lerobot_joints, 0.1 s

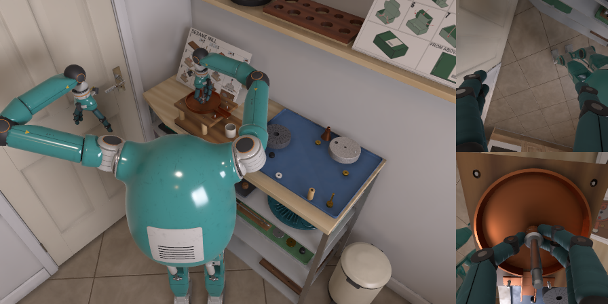R joints 106 34 -81 70 -79 87 -89, 540 -36 146, 4 1 -100, 83 -56 3, 15, tips 0 -16 145, 12 16 146, -12 15 146. L joints 80 121 -50 131 -57 94 -74, 251 378 239, 0 -1 -100, -35 -94 1, 126, tips 0 75 145, 12 -74 147, -12 -74 147. Torso joints 481. Base. Camera -797 -186 1198, 69 2 -73, 2 -100 0
{"right_j1.pos": 105.9, "right_j2.pos": 34.4, "right_j3.pos": -80.9, "right_j4.pos": 70.0, "right_j5.pos": -79.0, "right_j6.pos": 87.3, "right_j7.pos": -88.9, "right_grip.pos": 12, "right_thumb_x.pos": 0.0, "right_thumb_y.pos": -15.9, "right_thumb_z.pos": 144.7, "right_index_x.pos": 11.5, "right_index_y.pos": 16.4, "right_index_z.pos": 146.1, "right_middle_x.pos": -11.5, "right_middle_y.pos": 15.4, "right_middle_z.pos": 146.1, "left_j1.pos": 79.8, "left_j2.pos": 120.8, "left_j3.pos": -49.5, "left_j4.pos": 131.4, "left_j5.pos": -57.1, "left_j6.pos": 93.7, "left_j7.pos": -74.2, "left_grip.pos": 100, "left_thumb_x.pos": 0.0, "left_thumb_y.pos": 75.1, "left_thumb_z.pos": 145.4, "left_index_x.pos": 11.5, "left_index_y.pos": -74.1, "left_index_z.pos": 146.5, "left_middle_x.pos": -11.5, "left_middle_y.pos": -74.1, "left_middle_z.pos": 146.5, "t1.pos": 481.1, "forward.pos": 0.0, "left.pos": 0.0, "turn_left.pos": 0.0}

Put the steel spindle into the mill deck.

{"right_j1.pos": 107.7, "right_j2.pos": 33.8, "right_j3.pos": -84.1, "right_j4.pos": 69.5, "right_j5.pos": -77.2, "right_j6.pos": 86.2, "right_j7.pos": -59.5, "right_grip.pos": 0, "right_thumb_x.pos": 0.0, "right_thumb_y.pos": 11.3, "right_thumb_z.pos": 130.2, "right_index_x.pos": 11.5, "right_index_y.pos": -5.3, "right_index_z.pos": 136.8, "right_middle_x.pos": -11.5, "right_middle_y.pos": -5.7, "right_middle_z.pos": 136.9, "left_j1.pos": 79.9, "left_j2.pos": 120.8, "left_j3.pos": -49.5, "left_j4.pos": 131.4, "left_j5.pos": -57.1, "left_j6.pos": 93.8, "left_j7.pos": -74.2, "left_grip.pos": 100, "left_thumb_x.pos": 0.0, "left_thumb_y.pos": 75.2, "left_thumb_z.pos": 145.4, "left_index_x.pos": 11.5, "left_index_y.pos": -74.1, "left_index_z.pos": 146.5, "left_middle_x.pos": -11.5, "left_middle_y.pos": -74.1, "left_middle_z.pos": 146.5, "t1.pos": 480.9, "forward.pos": 0.0, "left.pos": 0.0, "turn_left.pos": 0.0}
